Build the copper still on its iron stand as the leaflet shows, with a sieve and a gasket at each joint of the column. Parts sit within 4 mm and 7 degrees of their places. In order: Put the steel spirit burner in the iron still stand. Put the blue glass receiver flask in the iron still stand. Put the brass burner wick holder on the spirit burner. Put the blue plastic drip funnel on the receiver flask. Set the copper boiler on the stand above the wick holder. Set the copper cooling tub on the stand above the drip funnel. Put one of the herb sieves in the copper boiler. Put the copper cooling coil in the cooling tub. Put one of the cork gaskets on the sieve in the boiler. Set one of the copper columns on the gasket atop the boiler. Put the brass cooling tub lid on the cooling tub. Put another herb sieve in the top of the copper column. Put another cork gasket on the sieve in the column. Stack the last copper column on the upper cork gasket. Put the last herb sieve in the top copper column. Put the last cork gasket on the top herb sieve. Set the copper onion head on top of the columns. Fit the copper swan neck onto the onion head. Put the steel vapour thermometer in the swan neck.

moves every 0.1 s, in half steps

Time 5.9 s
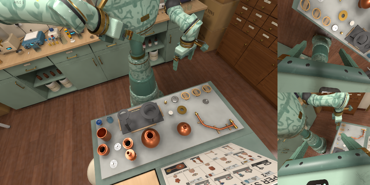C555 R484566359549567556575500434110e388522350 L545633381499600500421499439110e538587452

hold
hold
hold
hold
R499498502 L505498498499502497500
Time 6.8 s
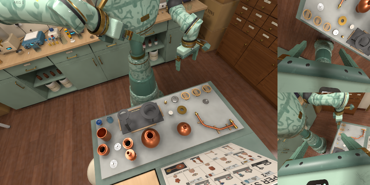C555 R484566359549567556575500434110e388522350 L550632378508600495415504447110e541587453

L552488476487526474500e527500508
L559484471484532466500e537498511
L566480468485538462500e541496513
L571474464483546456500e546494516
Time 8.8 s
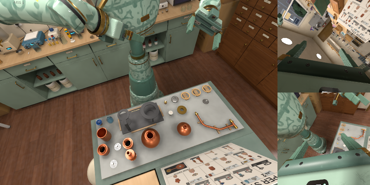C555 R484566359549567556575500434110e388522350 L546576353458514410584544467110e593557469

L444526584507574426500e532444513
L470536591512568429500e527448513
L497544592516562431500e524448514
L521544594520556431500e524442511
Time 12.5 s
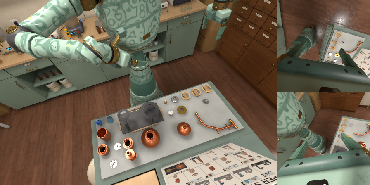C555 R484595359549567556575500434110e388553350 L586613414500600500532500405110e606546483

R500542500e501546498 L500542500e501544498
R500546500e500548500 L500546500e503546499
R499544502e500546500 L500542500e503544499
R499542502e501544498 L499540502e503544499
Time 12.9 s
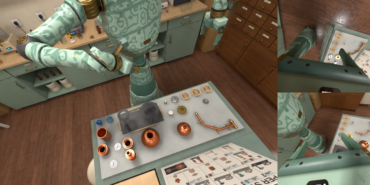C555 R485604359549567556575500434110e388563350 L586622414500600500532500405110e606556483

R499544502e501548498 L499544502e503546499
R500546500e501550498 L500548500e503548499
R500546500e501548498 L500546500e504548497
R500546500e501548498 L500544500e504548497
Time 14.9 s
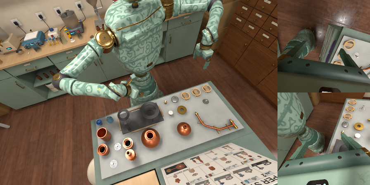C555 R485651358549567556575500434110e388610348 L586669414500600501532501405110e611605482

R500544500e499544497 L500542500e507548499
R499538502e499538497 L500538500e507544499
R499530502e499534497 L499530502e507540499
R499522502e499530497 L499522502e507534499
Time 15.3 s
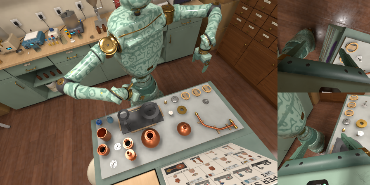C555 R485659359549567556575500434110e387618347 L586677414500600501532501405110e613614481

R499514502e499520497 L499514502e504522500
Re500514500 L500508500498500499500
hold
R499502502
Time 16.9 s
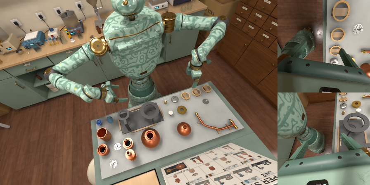C555 R451660358563567539552500415110e357622372 L564678381500600500503500400110e610617442

B499489424
B499490430
B499492436
B499493447
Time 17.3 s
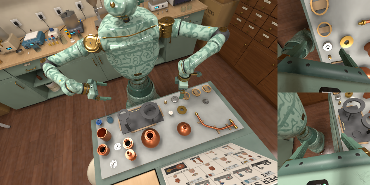C555 R428660363570567526535500406110e339622396 L544678364500600500483500401110e601617413

B499494459
B500496472
B500498487
hold
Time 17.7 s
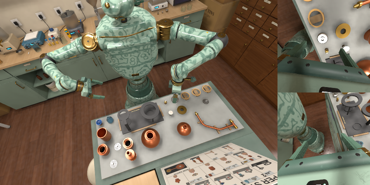C555 R421660366571567521528500404110e332622408 L536678359500600500476500403110e595617401

hold
hold
hold
hold
hold
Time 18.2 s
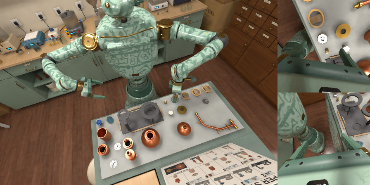C555 R421660366571567521528500404110e332622408 L536678359500600500476500403110e595617401

L505520503500500500460
L509542505501500498460
L510556506503500499460
L509554505502500501463
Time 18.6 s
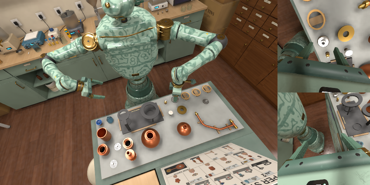C555 R421660366571567521528500404110e332622408 L538685359500600501476501403068e595620402

L504544505500500500500
L501530503
L499516502
L500504500
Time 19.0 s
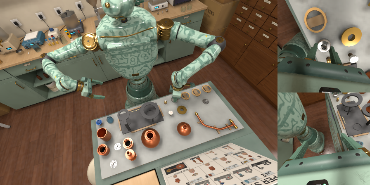C555 R421660366571567521528500404110e332622408 L538692360500600501476501403040e595623402

hold
hold
hold
R500500500500500500460 L500500500500500500470
R500500500500500500460
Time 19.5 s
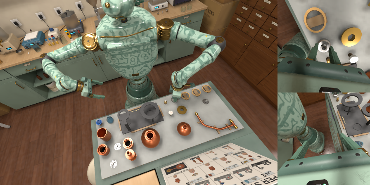C555 R421660366571567521528500404089e332622408 L538692360500600501477501403021e595623402

R499498502500500500460
R499498502500500500468
hold
R502500501
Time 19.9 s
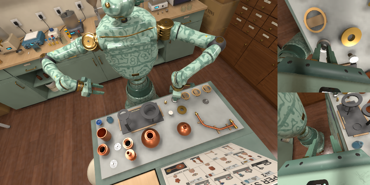C555 R421660366571567521528500404042e332622408 L538692360500600501477501403020e595623402

R502502497 L499496502
R504510480500504500500 L499488502
R508518456500508500500 L498474499
R512528433500512500500 L489454491
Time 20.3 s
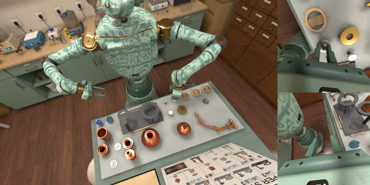C555 R422663359572567519525501403042e334625405 L538689360500600501477501403020e595622402

R513536418500516500500 L475436484
R514542409497518501500 L456430473
R515542408497518501500 L441432463
R515540408497518501500 L431440455
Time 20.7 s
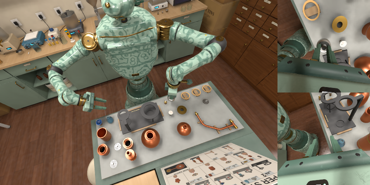C555 R426671341574567510514500401042e340634395 L528675353501600501476501403020e590616394

R515540412500518500500 L426448452
R511532426500516500500 L421462449
R508524445497512501500 L415474446497498501500
R504512472 L415492443
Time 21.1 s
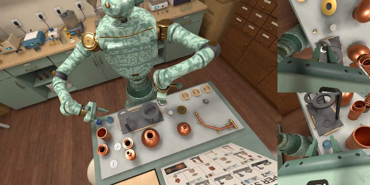C555 R428678327574567504504500400042e347640387 L511668342501600501477501403020e576612379

R500504491 L417506447
L432514458
R500498500500502500500 L451514468
L476508482
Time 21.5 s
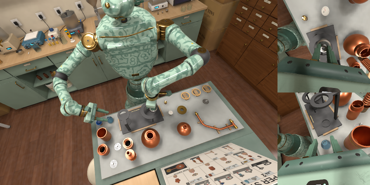C555 R428678326574567503503500400042e348641386 L499671333501600501477501403020e562613370

L492504493
L500500500
hold
R499500502
hold
hold
R499498502
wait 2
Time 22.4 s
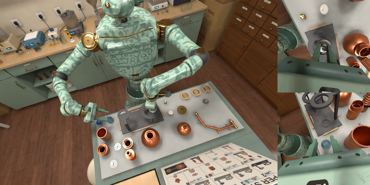C555 R428678327574567502503500400042e348641387 L498671333501600500477500403020e561614370

hold
L482508508
L467520514502500501500
R499500502 L474536510
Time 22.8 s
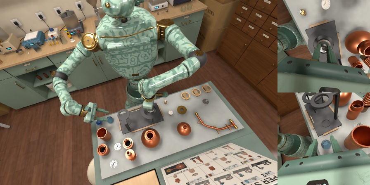C555 R428678327574567502503500400042e348641387 L494674335500600501477501403020e558615369

L491546504
L500552500
R502500501 L502550501
R501516503500498500500 L499546502
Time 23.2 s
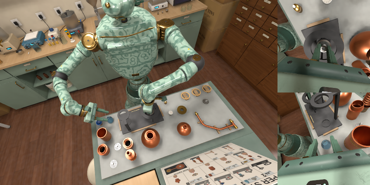C555 R428678327574567502503500400042e348641387 L494685335500600501477501403020e557621369

R501532503501498498500 L499538502
R502534501 L500530500
R502524501 L500518500
R501512503 L501508503
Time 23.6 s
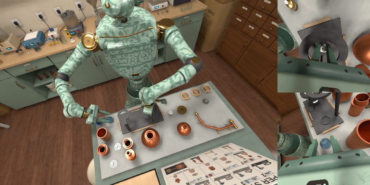C555 R428684327575566504504501400042e349643387 L494691335500600501477501403020e557625369

R501504503 L501502503
hold
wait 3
R501498498
hold
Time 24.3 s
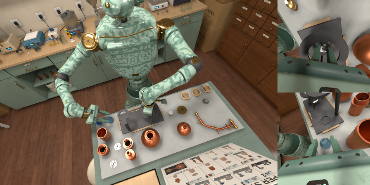C555 R428685327575566503504501400042e349643387 L494691335500600501477501403020e557625369

R502498501
hold
hold
R499498502500500500467 L500500500500500500514
hold
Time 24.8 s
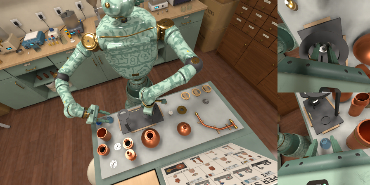C555 R428684327575566503504501400034e349643387 L494691335500600501477501403035e557625369

hold
hold
L499496502
R502490501 L499474502
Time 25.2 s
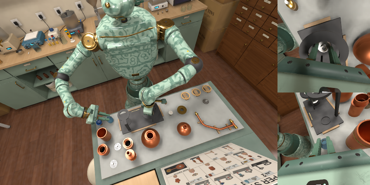C555 R428684327575566503504500400018e349643387 L494690335500600501477501403034e557625369

R504478500 L500450500
R522468498500508500500 L502438501e505470498
R545466497498516499500 L503438504
R570478493497526501500 L514446512
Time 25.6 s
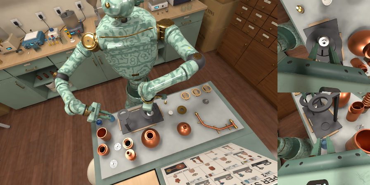C555 R435678326575566497496500400018e349643386 L494678335500600501477501403034e558619369

R580492492499530502500 L530458521
R573500492500528500500 L552476538
R556500494498522499500 L569492550500500500500
R532500500498512499500 L576504556
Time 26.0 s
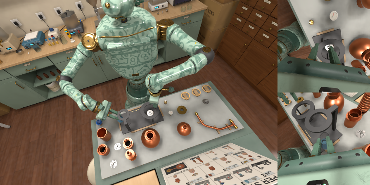C555 R448678325573567484479500402018e354646382 L505674343500600500477500403034e569616374

L576514556500500500500
L570532551
L561550543
L544554531
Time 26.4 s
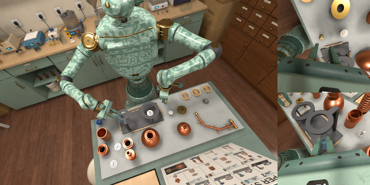C555 R449678325573567484478500402018e354647382 L519681353500600500477500403034e582619385

L528546520
L511526509
L503510504498500499500
hold
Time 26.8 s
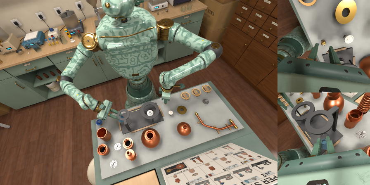C555 R449678325573567484478500402018e354647382 L521686355500600500477500403034e585622388

hold
R522500494
R544504488501500498500 L500502500
R551508487 L502518501501502498500
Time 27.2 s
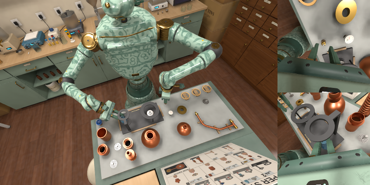C555 R454679323573566484478501402018e358648379 L521687354500600500477500403034e585622388

R542512491 L501536503
R523514497 L500538504
R507514499 L499528502
R499510502 L499514502
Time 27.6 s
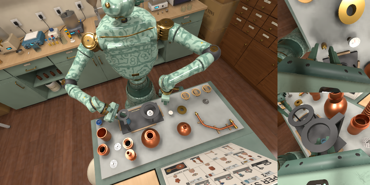C555 R458682322573566484478501402018e362650377 L521694355501600500477501403034e584625388

L500504500
hold
hold
R500500500501500498536 L500500500500502500474
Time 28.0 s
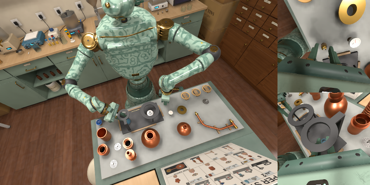C555 R458682322573566484478500402018e362651377 L521694355501600500476500403034e584625388

hold
hold
hold
R496498503 L499496502
R470496509 L499482502500500500494
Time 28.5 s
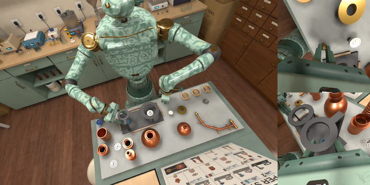C555 R458682322574566484478501402054e362651378 L521694355501600500476500403014e584625388

R441494515 L497466501
R424490517499498497500 L491448495
R419490514499496493500 L483436489
R419496505498490483500 L468430475500498500500
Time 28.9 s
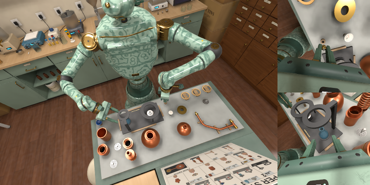C555 R444680325575564484479501402054e352647386 L520684354501600500476500403014e584620386

R420502497497484476500 L451432464
R420502492497482469500 L438440454
R422502491498480467500 L432454449
R422502491495480468500 L430474445e429494451
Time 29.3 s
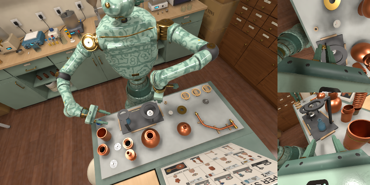C555 R427681324588547493491502400054e347648392 L508672344501600500477501403014e573614377

R427502491494482469500 L432496446
R439502494497484473500 L443510455
R455500495498488478500 L458516468497498501500
R478500499 L479512484
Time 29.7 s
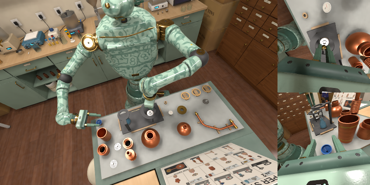C555 R414681322596529502502500400054e349650391 L496673335501600500477501403014e560615369

R495500502
R502498501500498500500 L500500500
hold
hold
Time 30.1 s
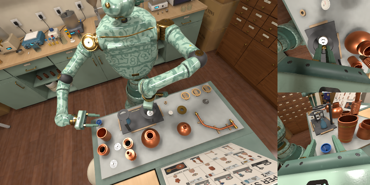C555 R413681322596527503503500400054e350650390 L495673334501600500478500403014e559616369

L492516502
L486534504502500501500
L489546503
R500504500 L496548503
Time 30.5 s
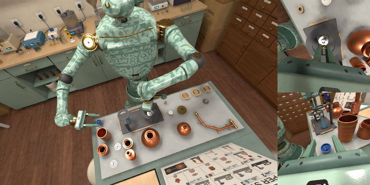C555 R413681322596527503503500400054e350650390 L493679334501600501478501403014e557619368

R500520500 L501540503
R500538500501498498500 L501528503
R500540500 L500522500
R500532500 L500518500
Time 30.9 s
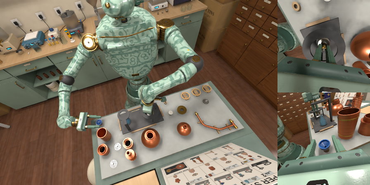C555 R413687321596526504504500400054e353652389 L493686335500600500478501403014e557623369

R501518503 L500510500
hold
hold
hold
R500500500500500500474 L499500502500500500511
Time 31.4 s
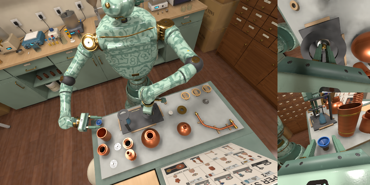C555 R413690322596527504504500400054e354653388 L493688334500600500478501403014e557624369

hold
hold
hold
R499488502 L502488501
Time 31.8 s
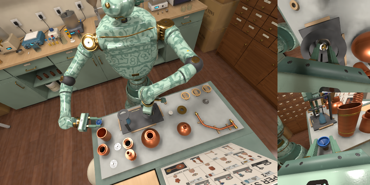C555 R413690321596527504504500400037e354653388 L493688335500600501478501403025e556624369

R500472500 L502470501
R502454508500502500500 L499456502
R505440524500506500500 L499450502
R523438538500514500500 L499452502500506500500
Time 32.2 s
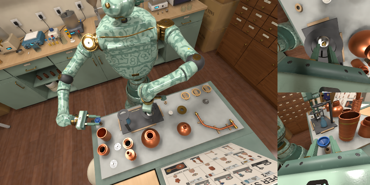C555 R413682323596527502502500400037e349650392 L493680334500600500478500403025e557619368

R551442544500522500500 L501456503500516500500
R580454533500524500500 L502464501500526500500
R595470510500524500500 L502474501500530500500
R593484490498522499500 L501484498500530500500
